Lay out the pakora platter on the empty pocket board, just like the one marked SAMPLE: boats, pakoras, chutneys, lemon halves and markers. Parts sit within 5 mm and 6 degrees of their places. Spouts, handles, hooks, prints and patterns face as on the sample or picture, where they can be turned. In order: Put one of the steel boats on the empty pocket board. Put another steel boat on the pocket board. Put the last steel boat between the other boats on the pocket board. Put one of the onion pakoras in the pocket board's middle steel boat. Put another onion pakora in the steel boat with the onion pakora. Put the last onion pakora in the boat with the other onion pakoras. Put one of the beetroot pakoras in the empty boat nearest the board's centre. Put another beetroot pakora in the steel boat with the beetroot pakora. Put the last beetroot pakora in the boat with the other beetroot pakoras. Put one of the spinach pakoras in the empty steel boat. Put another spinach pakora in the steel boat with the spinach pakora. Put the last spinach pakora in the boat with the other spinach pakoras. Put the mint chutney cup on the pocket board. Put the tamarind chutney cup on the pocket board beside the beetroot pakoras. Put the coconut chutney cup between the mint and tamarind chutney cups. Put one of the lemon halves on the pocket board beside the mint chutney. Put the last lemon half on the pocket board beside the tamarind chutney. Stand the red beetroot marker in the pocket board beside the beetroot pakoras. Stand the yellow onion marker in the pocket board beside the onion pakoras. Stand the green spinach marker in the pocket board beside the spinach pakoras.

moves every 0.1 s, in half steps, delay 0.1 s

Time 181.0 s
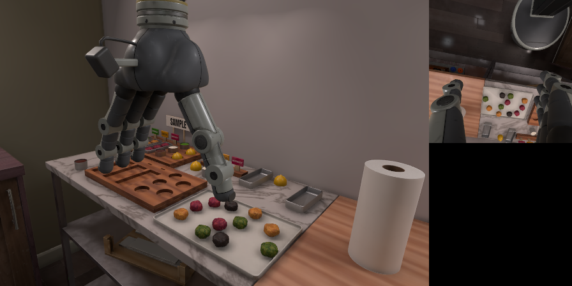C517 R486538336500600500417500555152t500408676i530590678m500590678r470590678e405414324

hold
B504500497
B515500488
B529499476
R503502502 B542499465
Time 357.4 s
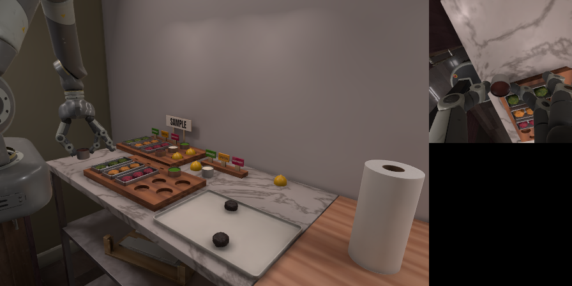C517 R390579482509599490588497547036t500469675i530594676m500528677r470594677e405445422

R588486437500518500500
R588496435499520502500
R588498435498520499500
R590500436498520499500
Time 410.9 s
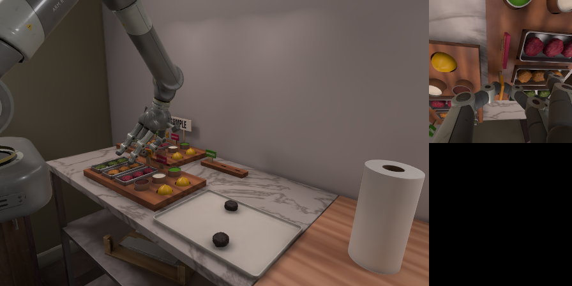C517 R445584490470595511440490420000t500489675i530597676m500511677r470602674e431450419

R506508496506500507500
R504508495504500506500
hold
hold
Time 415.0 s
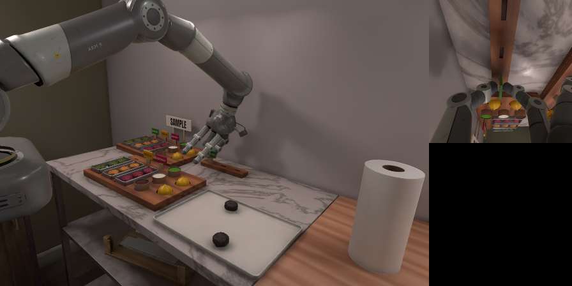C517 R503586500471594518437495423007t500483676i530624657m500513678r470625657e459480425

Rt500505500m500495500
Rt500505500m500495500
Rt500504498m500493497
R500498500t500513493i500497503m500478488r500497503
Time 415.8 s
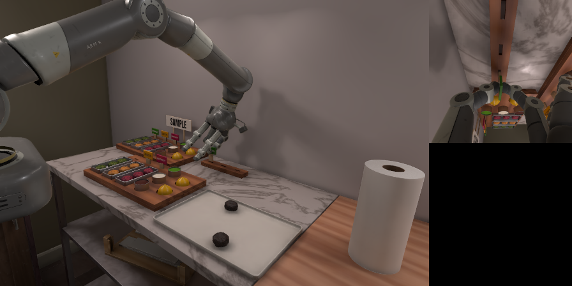C517 R503582500471594518437495423000t500487675i530617663m500509677r470618663e459478424

R457442501t500523488i500494504r500492506
R425446500i500498501r500492505
R404464498
R396486499
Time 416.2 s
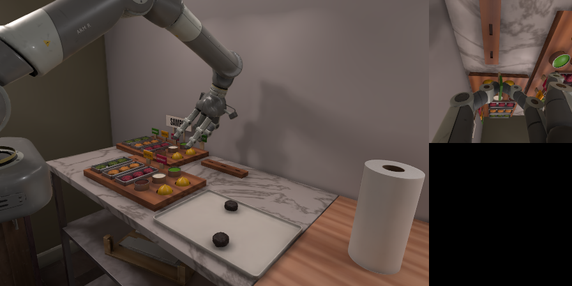C517 R488569500471594519437496423000t500487675i530603673m500509677r470606671e448463420

R393498501497498501500r500494503
R393498501i500505497r500493504
R394498499
R394500499r500495502
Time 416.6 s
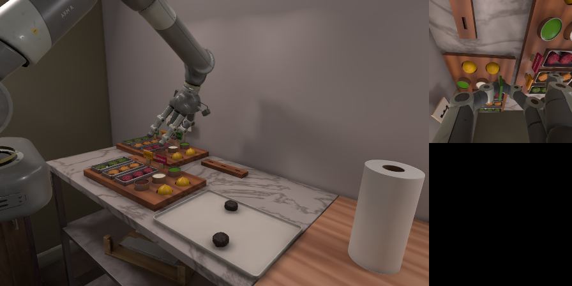C517 R465569500471594518437495422000t500487675i530605672m500509677r470600674e436452418

R391502500
R393502501499498502500e462472488
R398510498r500497501
R409520498
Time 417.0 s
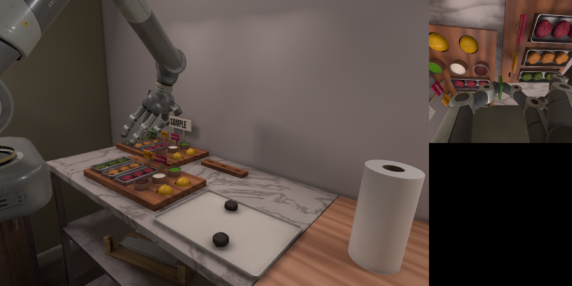C517 R444570500470594518438495422000t500487675i530608671m500509677r470597675e429447416

R434530499
R466532500
R489522500
R496508499
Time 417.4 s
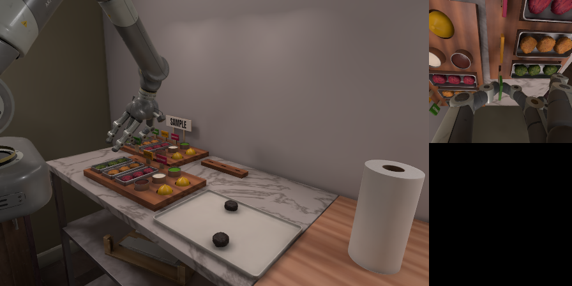C517 R432576499470594517438495422000t500487675i530608671m500509677r470595676e424446418

R498500499
hold
hold
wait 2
R500504500499498497500
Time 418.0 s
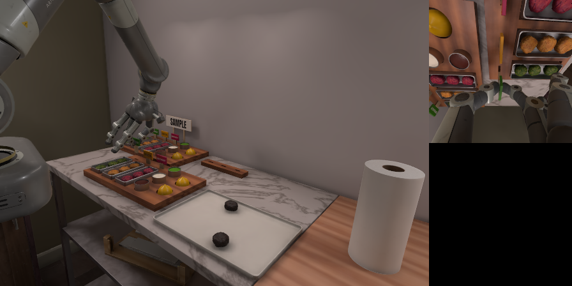C517 R431576500470594517438495422000t500487675i530608671m500509677r470595676e424447418

R499510502495498496500
R499512502493498495500e485508518
R500512500493498495500e482508519
R499508502495498496500e483508517
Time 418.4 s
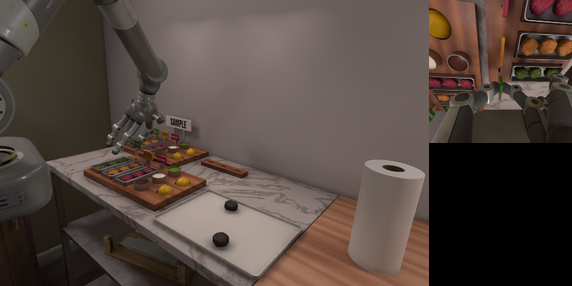C517 R431579500472595513439493421000t500487675i530608671m500509677r470595676e423448420

R499510502495498496500e484508515
R500512500495498496500e485510516
R497510501495498496500e485508516
R499508502e489506513
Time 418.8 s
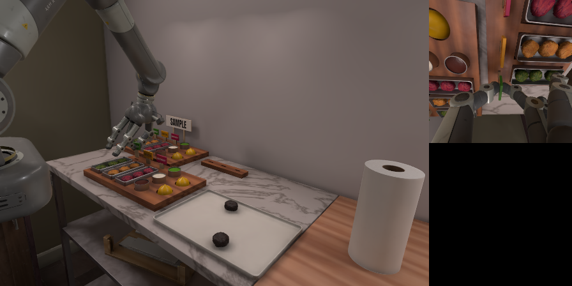C517 R431581500475596509440492420000t500487675i530608671m500509677r470595676e419450424

R499508502499500502500e495506509
R497506501503500503500
R497506503505500504500
R497506501504500506500
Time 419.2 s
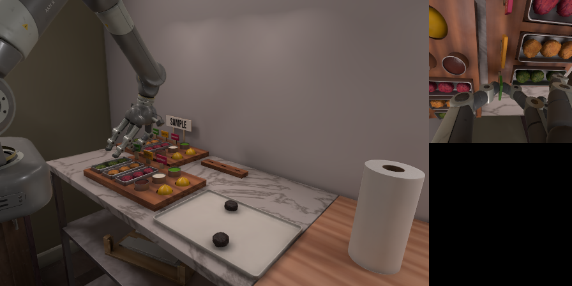C517 R431582500474596510440492420000t500487675i530608671m500509677r470595676e418451426

R500508500502500505500
R503510499504500506500
R497500501500500500500
hold
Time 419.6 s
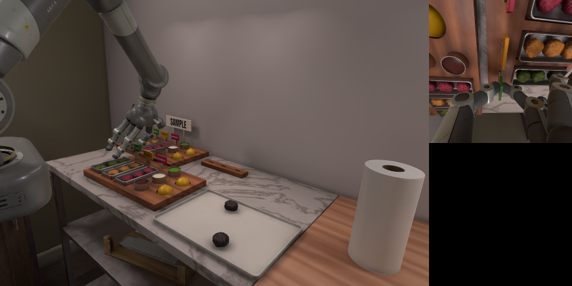C517 R431583500471595512440492420000t500488675i530608671m500509677r470595676e420451425

R495502502
hold
hold
hold
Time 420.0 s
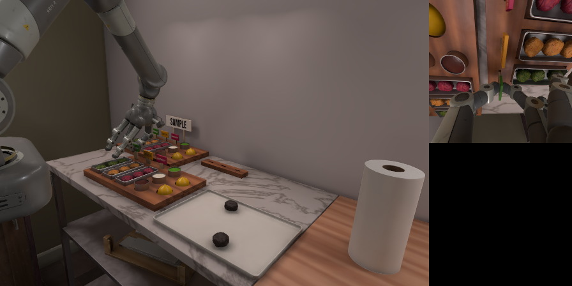C517 R430583501472595511440492420000t500488675i530608671m500509677r470595676e420451426

R500494500501500503500
R500484500
R503478499503500503500m500463477
R503478497504500506500
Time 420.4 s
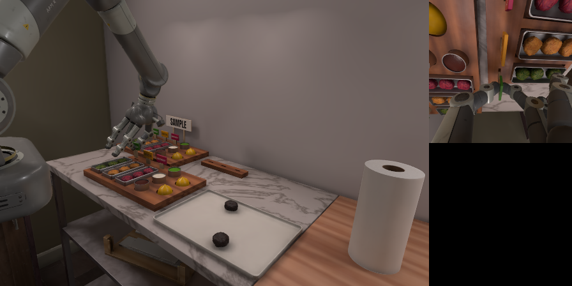C517 R430580501470595512441492420000t500488675i530608671m500509677r470595676e420450425

R506482496504500508500
R506486496504500506500
R501492496503498503500
R501496498
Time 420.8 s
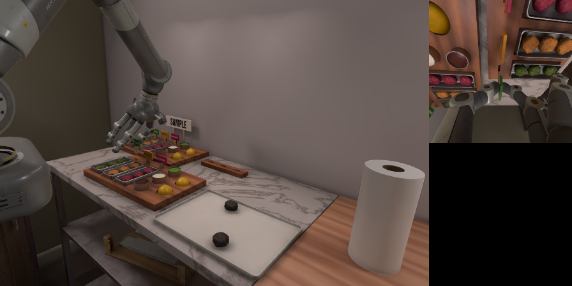C517 R431577500466593515441492420000t500488675i530608671m500509677r470595676e422449422

hold
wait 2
R500502500
R500506500499502497500
R500508500495502496500
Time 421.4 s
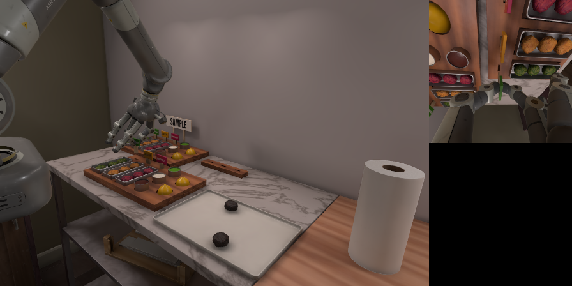C517 R431577500466593515441491419000t500488675i530608671m500509677r470595676e422449422

R498510499494500493500
R500512500494500493500
R500510500494500493500
R500510500494500493500
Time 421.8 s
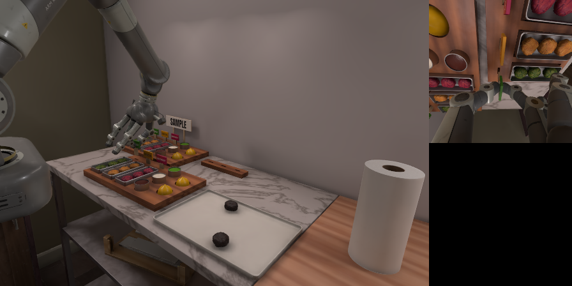C517 R431579500470595511441491420000t500488675i530608671m500509677r470595676e420450424

R500510500496500494500
R500510500498500495500
R497508501
R495508502501500503500
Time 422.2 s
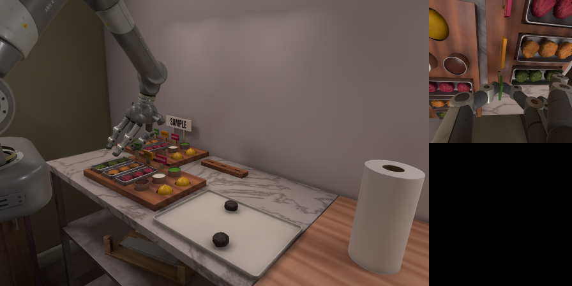C517 R431581500474596508440491420000t500488675i530608671m500509677r470595676e418451426

R497508503502500505500
R500506500504500506500
R498506499505500504500
R501506498505500504500
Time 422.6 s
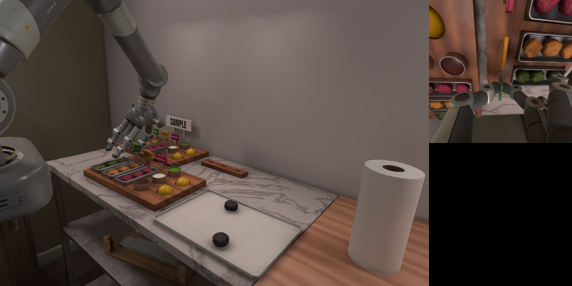C517 R431583500471595510440490420000t500488675i530608671m500509677r470595676e420452426

R504506500504500506500
R505508498504500506500
R506508496506500507500
R504506495504500506500t500522489m500462476
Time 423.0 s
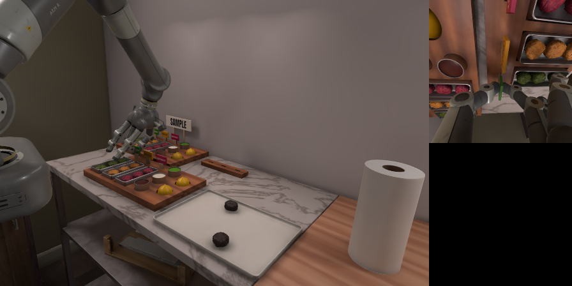C517 R431585500468594513441490420000t500488675i530608671m500509677r470595676e423452426

hold
hold
hold
hold
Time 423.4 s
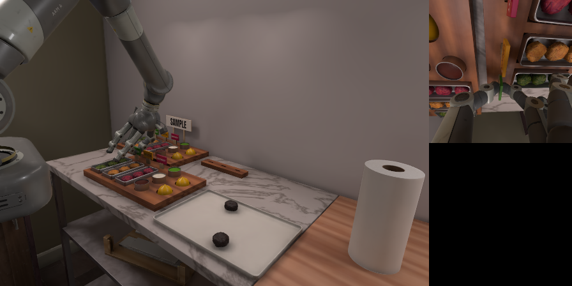C517 R432585500465593514441490420000t500487675i530608671m500509677r470595676e425453425

Rt500513495m500478489
R500498500t500501499m500498499
Rt500499500m500501500
Rt500498500m500502500
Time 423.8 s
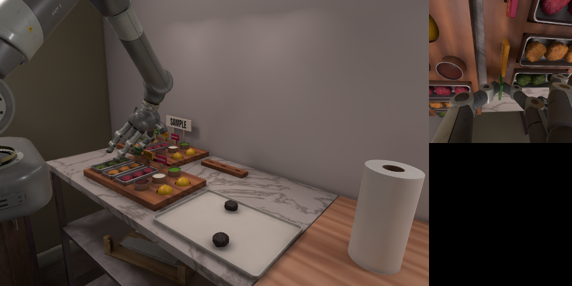C517 R432585500465593514441490420002t500486675i530608671m500511678r470595676e425453425

Rt500497500m500503500
R500496500t500495500i500504497m500506500r500507497
R500476500t500494500i500508495m500506500r500516491
R500452500t500497500i500506496r500517491
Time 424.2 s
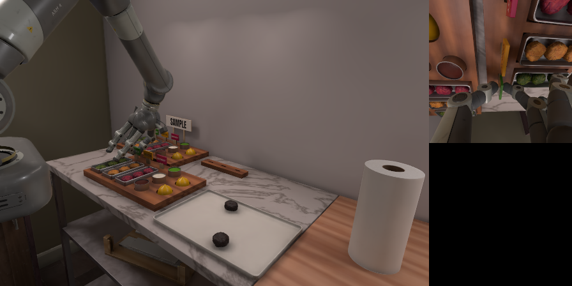C517 R432584500465593514441490420009t500482675i530608670m500515678r470598675e425452425

R501424496501498498500i500511491r500516490
R505408491501494498500i500509492r500514490
R516406480503486497500i500509492r500512491
R527416467505478493500t500495501i500506495m500505500
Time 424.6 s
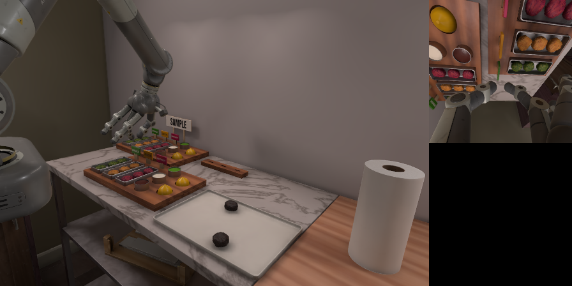C517 R432567498466593514443492418015t500480675i530619661m500518678r470618662e421446418

R533438459506472489500t500487501i500504497m500513500
R534460455508468490500t500479500m500521500r500501499
R539478453506466489500t500474500m500525500
R539484453506466489500t500472500m500527500
